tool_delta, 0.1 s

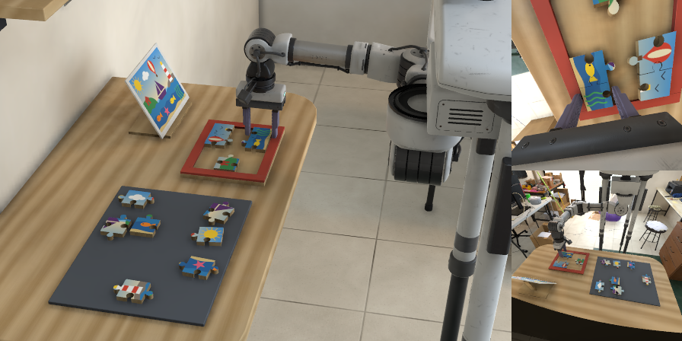R -3 1000 1714, 0 100 0, -97 0 22, 55. Base. Camera 1030, -1 54 84, 100 2 0

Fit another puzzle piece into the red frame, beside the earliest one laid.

R500500496500500500508
